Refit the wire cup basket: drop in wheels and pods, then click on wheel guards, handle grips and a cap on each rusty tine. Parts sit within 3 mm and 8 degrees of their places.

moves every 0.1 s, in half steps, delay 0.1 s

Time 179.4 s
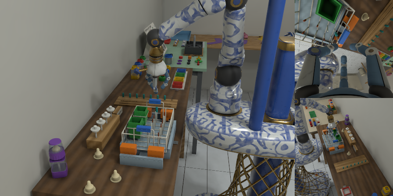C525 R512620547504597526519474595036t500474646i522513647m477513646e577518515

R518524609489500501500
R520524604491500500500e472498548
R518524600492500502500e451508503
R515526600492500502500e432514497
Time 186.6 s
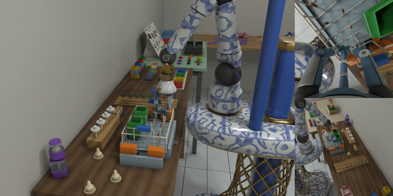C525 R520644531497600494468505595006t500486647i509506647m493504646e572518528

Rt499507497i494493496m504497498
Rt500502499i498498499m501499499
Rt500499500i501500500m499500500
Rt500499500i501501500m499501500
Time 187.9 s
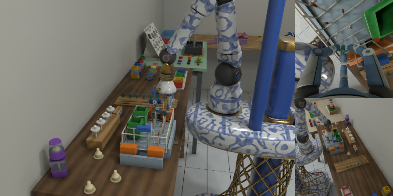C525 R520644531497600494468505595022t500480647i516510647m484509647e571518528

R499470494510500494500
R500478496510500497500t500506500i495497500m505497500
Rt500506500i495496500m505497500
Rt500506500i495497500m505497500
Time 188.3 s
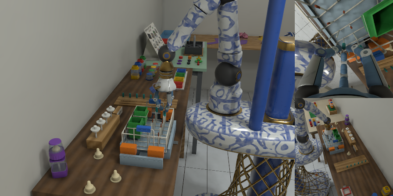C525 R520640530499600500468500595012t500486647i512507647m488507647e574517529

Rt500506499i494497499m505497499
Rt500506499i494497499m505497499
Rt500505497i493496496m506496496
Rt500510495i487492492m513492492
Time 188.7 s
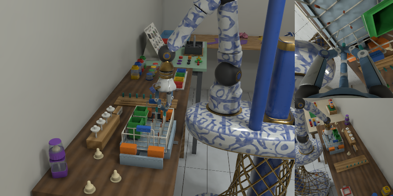C525 R520640530500600500468500595000t500493647i506504647m493504646e574517529

Rt500504498i495496497m505497497
R500508500
R499516503
R499518503i495497497
R501522502t500507497i492496496m508496496
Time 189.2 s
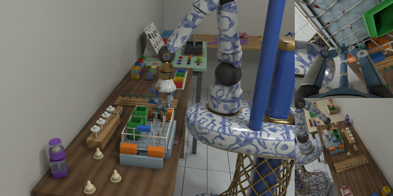C525 R519641530499600500468500595000t500493647i506504647m493504646e573517528

R501522502
Rt500506498i492495496
hold
hold
R500496500500500500500t500503499i496497498m504498498
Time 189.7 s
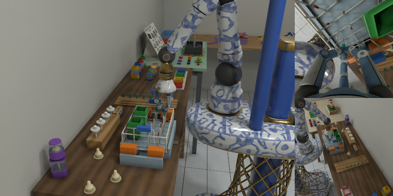C525 R519642530499600499468500595000t500494646i506504647m494504647e572517527

R502470499t500500499i499500500m501500500
R501432502500498500500t500498500i502501500m498501500
R500406512500494500500t500492500i507503500m494503500
R497414548500484500500t500487500i511506499m489506499e562502573
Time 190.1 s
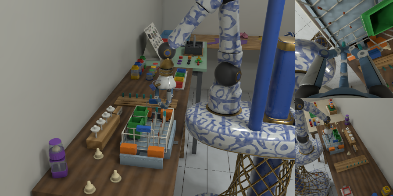C525 R519634530499600499468500595001t500492646i507505647m493505647e580516534

R494442586500472500500t500484500i514508500m486508500e541504555
R492486611502464499500e504502519
R492526620502460499500
R492544615502460499500
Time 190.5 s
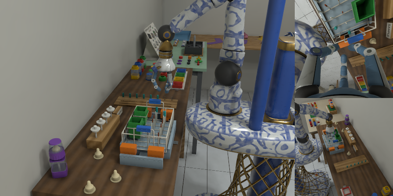C525 R519623549499600498448501585033t500475646i521512647m479512647e586517543

R491544618504462500500i501500500e379508396
R490544621505462501500e362526427
R490550628503458501500
R491552629503458501500
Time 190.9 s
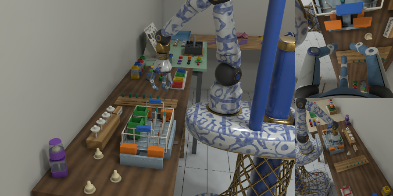C525 R517633574500600499425501566036t500474646i523513647m478513647e558521530

R493550626503458501500
R495550625503458501500
R493550626501458502500
R493548612501462502500
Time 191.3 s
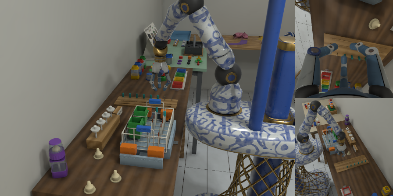C525 R516644602501600499408501540036t500474646i523513647m477513647e539532547

R495548597504468502500
R496546566504478502500
R498542538501488502500
R499526514501494502500
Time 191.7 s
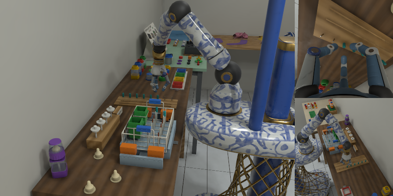C525 R515653619501600499402501521036t500474646i523513647m477513647e534540559

hold
hold
hold
hold
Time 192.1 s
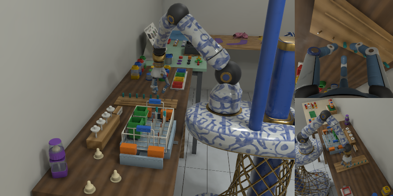C525 R515657620500600499402500518036t500474646i523513647m477513647e533542561

R497514502502502499500t500504500i495498500m504497500
R495530503i495497500
R494534501t500505500i495497500m505497500
R497530502t500505500i495497500m505497500
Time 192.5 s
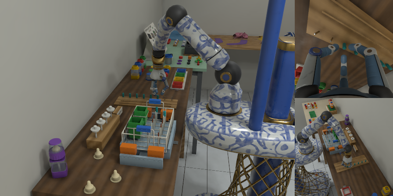C525 R514661621501600500402501519028t500478646i519511647m481511647e532544562

R500518500t500504500i495497500m505497500
R500506500t500505500i495497500m505497500
Rt500504500i495497499m505497499
Rt500505500i495497499m505497499
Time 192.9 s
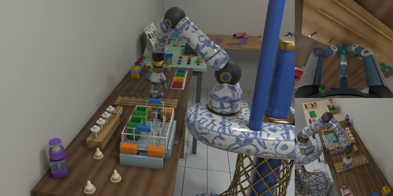C525 R514664621500600500402500519014t500484646i513507647m487507647e530546564

Rt500505500i495497500m505498500
Rt500499500i499500500m504498500
Ri500500499m504498500
Rt500499500m502499500
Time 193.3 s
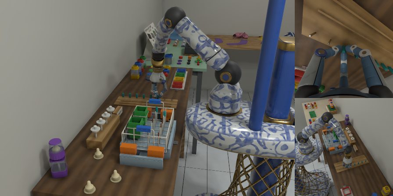C525 R514664621500600500402500519010t500485647i511507647m491505647e531546564

Rt500506498i493495497m505497497
Rt500510496i488493494m509495494
Rt500508497i489494495m508496495
Rt500508497i489493494m508496495
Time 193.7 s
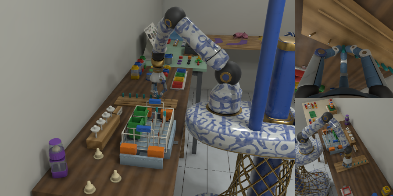C525 R514664621500600500402500519006t500487646i510507647m493504646e531546564

R500496500
R500478500t500508496
R500456500
R500430496
